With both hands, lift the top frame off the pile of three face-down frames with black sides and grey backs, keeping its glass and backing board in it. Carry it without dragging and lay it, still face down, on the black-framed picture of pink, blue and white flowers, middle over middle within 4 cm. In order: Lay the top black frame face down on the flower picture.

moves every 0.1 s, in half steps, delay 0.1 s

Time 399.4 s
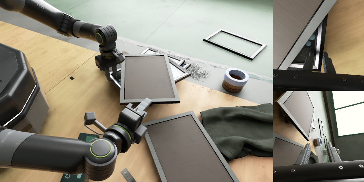C545 R506605337548524585524404513040e409575293 L469639409500600500418500443022e413596455

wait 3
L504500509
L512500519
L522500529
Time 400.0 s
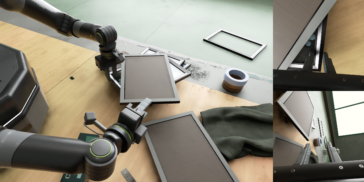C545 R506605337548524585524404513040e409575293 L469639409500600500418500443022e414595456

L527500537
L530500541
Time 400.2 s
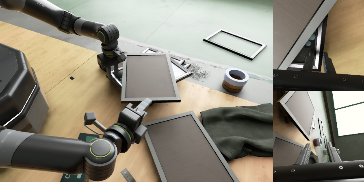C545 R506605337548524585524404513040e409575293 L471639412500600500417499444022e415593458

L529500543
L529500543
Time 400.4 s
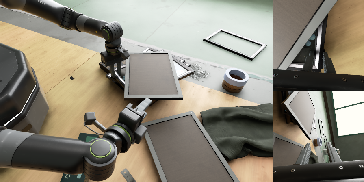C545 R506605337548524585524404513040e409574293 L474639416499600499417499444022e416589460

L528500541
L528500541
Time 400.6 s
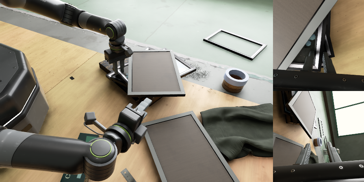C545 R506605337548524585524404513040e409574293 L478639421499600499417499444022e417586462

L526500538
L522500531
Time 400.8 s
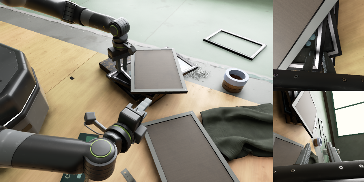C545 R506605337548524585524404513040e409574293 L481639425499600499417499444022e418583464

L517500524502498498514
L509500514
